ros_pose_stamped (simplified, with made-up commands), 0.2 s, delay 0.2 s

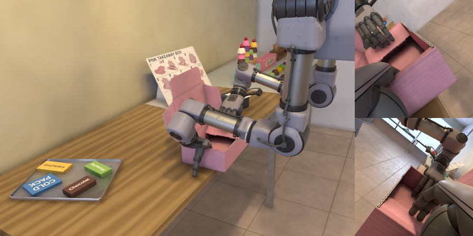R 350 -118 844, 0 25 -97, -2 97 25, 52, tips 15 13 124, 24 80 125, 5 81 125, -14 81 121, -35 81 109. L 359 128 795, 1 -3 -100, -1 100 -3, 96, tips 15 12 123, 26 -106 124, 5 -106 125, -16 -107 122, -40 -102 103. Base. Camera -138 1013 1387, 52 -77 -37, -84 -53 -6
right_pose: {position: {x: 0.3498, y: -0.1178, z: 0.8438}, orientation: {x: 0.012, y: -0.992, z: -0.125, w: 0.000}}
right_gripper: {position: 0.0521}
right_thumb: {thumb_x: 0.0150, thumb_y: 0.0133, thumb_z: 0.1242}
right_index: {index_x: 0.0235, index_y: 0.0802, index_z: 0.1255}
right_middle: {middle_x: 0.0050, middle_y: 0.0805, middle_z: 0.1254}
right_ring: {ring_x: -0.0138, ring_y: 0.0809, ring_z: 0.1215}
right_little: {little_x: -0.0352, little_y: 0.0809, little_z: 0.1092}
left_pose: {position: {x: 0.3592, y: 0.1280, z: 0.7948}, orientation: {x: -0.007, y: 1.000, z: -0.016, w: 0.007}}
left_gripper: {position: 0.0960}
left_thumb: {thumb_x: 0.0149, thumb_y: 0.0125, thumb_z: 0.1228}
left_index: {index_x: 0.0259, index_y: -0.1056, index_z: 0.1243}
left_middle: {middle_x: 0.0050, middle_y: -0.1064, middle_z: 0.1252}
left_ring: {ring_x: -0.0161, ring_y: -0.1065, ring_z: 0.1219}
left_little: {little_x: -0.0398, little_y: -0.1022, little_z: 0.1026}
base: {forward: 0.0000, left: 0.0000, turn_left: 0.000}

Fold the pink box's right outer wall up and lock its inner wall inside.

right_pose: {position: {x: 0.3485, y: -0.1184, z: 0.8346}, orientation: {x: 0.038, y: -0.993, z: -0.115, w: 0.004}}
right_gripper: {position: 0.0449}
right_thumb: {thumb_x: 0.0150, thumb_y: 0.0183, thumb_z: 0.1242}
right_index: {index_x: 0.0235, index_y: 0.0751, index_z: 0.1255}
right_middle: {middle_x: 0.0050, middle_y: 0.0801, middle_z: 0.1260}
right_ring: {ring_x: -0.0138, ring_y: 0.0758, ring_z: 0.1215}
right_little: {little_x: -0.0341, little_y: 0.0745, little_z: 0.1091}
left_pose: {position: {x: 0.3567, y: 0.1279, z: 0.7839}, orientation: {x: -0.012, y: 1.000, z: 0.009, w: 0.000}}
left_thumb: {thumb_x: 0.0149, thumb_y: 0.0125, thumb_z: 0.1233}
left_index: {index_x: 0.0259, index_y: -0.1058, index_z: 0.1246}
left_middle: {middle_x: 0.0050, middle_y: -0.1048, middle_z: 0.1271}
left_ring: {ring_x: -0.0160, ring_y: -0.1067, ring_z: 0.1218}
left_little: {little_x: -0.0400, little_y: -0.1024, little_z: 0.1029}
base: {forward: 0.0000, left: -0.0001, turn_left: 0.000}
